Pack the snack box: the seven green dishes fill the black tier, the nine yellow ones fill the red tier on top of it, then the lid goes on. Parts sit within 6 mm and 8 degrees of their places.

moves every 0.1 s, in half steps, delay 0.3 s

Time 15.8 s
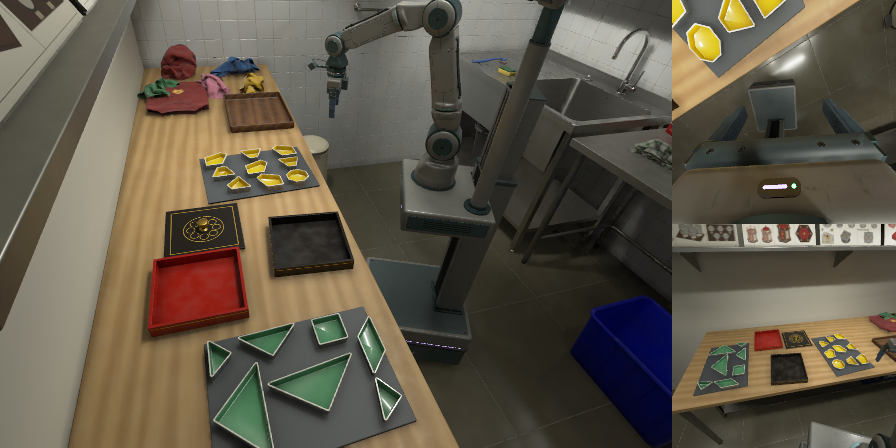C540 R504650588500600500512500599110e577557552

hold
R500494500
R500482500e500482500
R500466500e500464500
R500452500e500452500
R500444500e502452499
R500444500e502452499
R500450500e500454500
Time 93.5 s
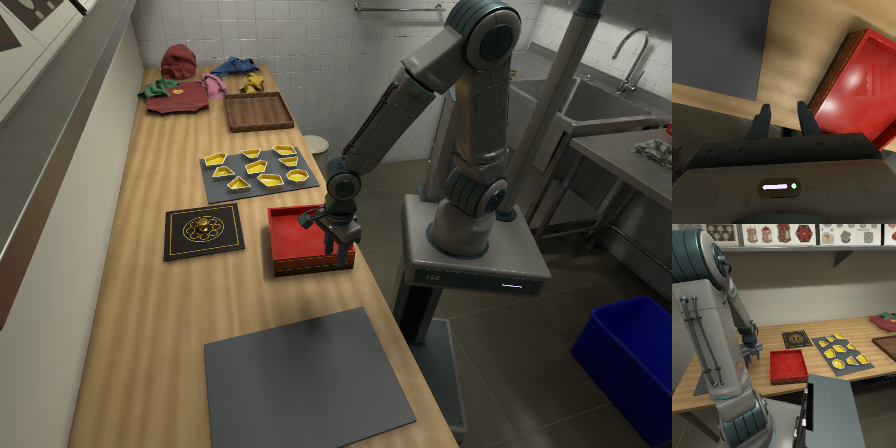C540 R508667411500600500436499577038e560538419

hold
R500502500500500500500
hold
R500500500
B497500503
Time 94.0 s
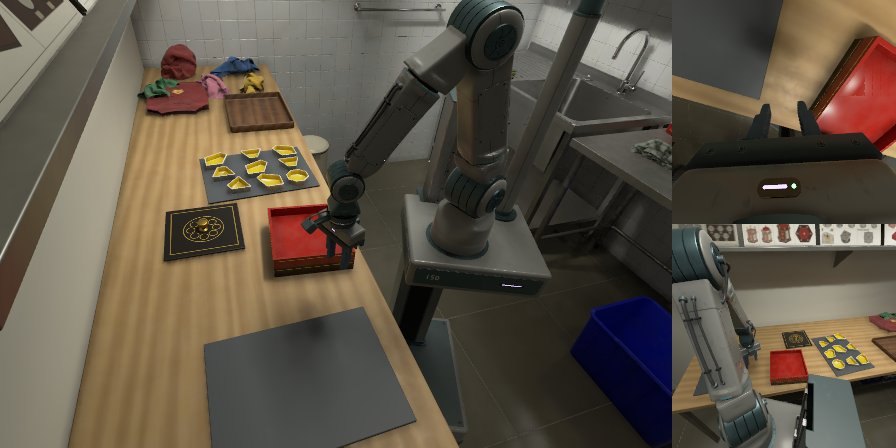C540 R509667409500600500433500575038e560538418

B488500513
B474499527
B459498542
B447498553
R501500502 B439497561
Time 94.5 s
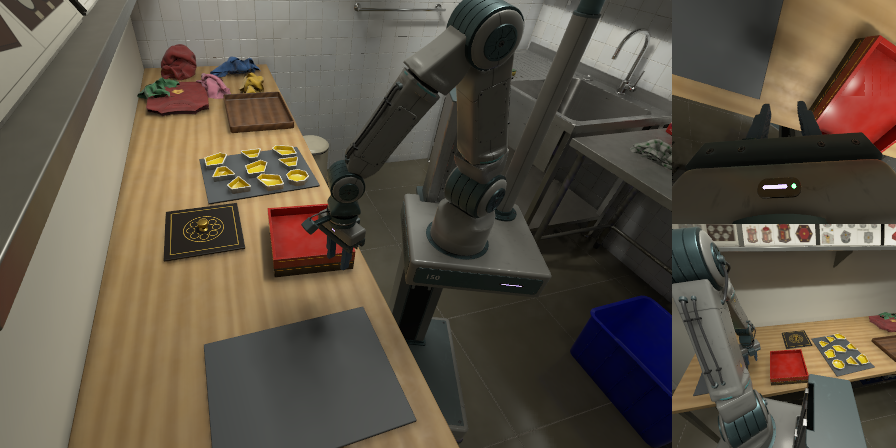C540 R510668410500600500432500573038e561538422

R500500500 B434496567
B433495571
B434496567
R500500500 B439496561
B447497552
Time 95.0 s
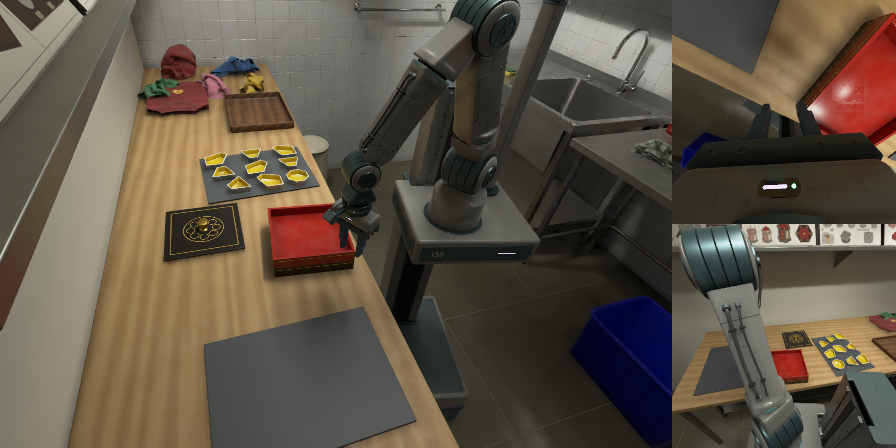C540 R519668421500600500420500560038e567538441

B458498542
B471499527
R499502498 B486499512
B492500499
B487500485
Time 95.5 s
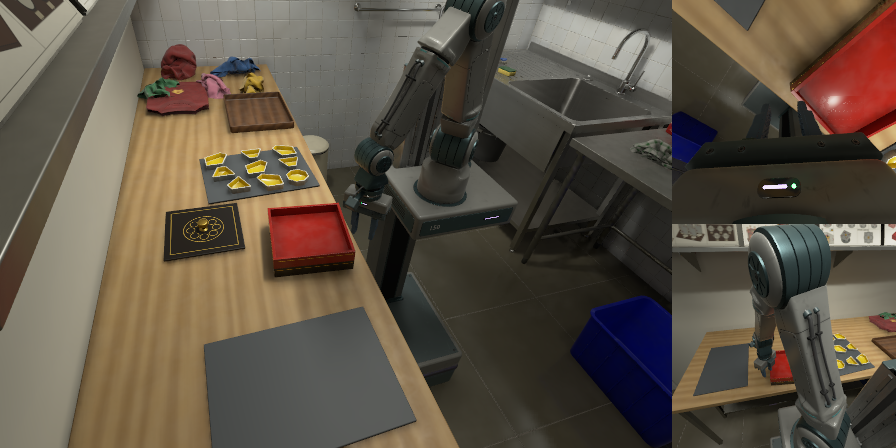C540 R526667437500600500409500542038e569538467

B474500472
R496498507 B462501459
R497498505 B451502446
B442503436
B435504429
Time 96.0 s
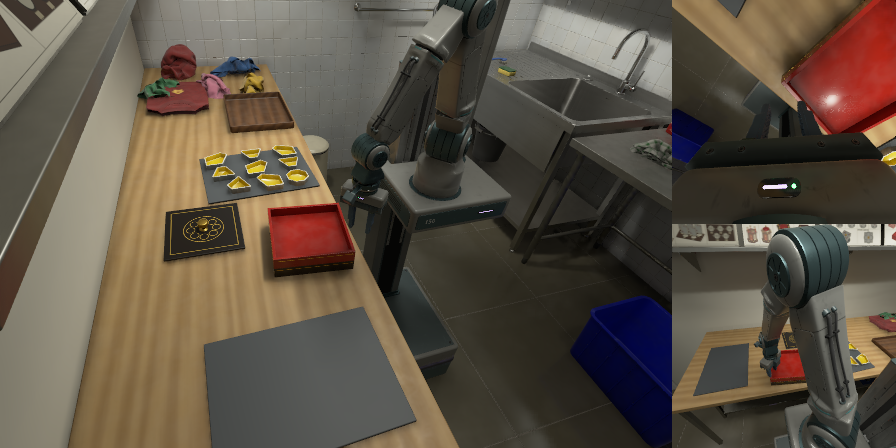C540 R521668447500600500410500545038e564538477

B430505424
B428505422
B428505424
B431505427
B436505432
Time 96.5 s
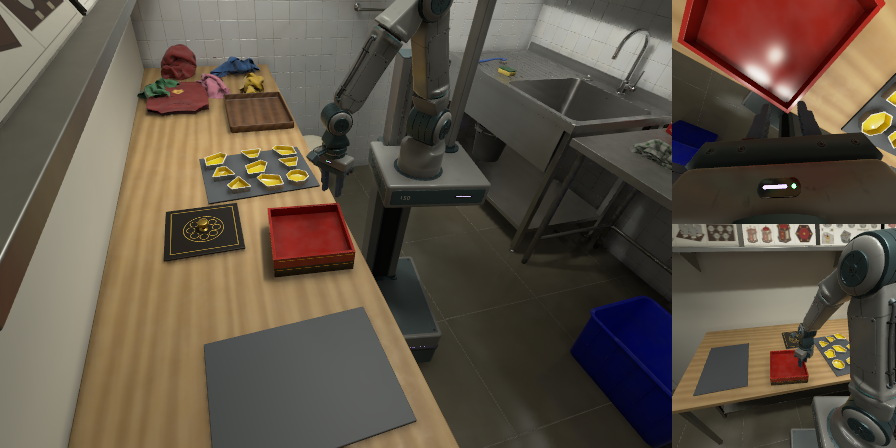C540 R501668493500600500423500564038e549538514

B443504440
B453503452
B463502464
B475502476
B488501488
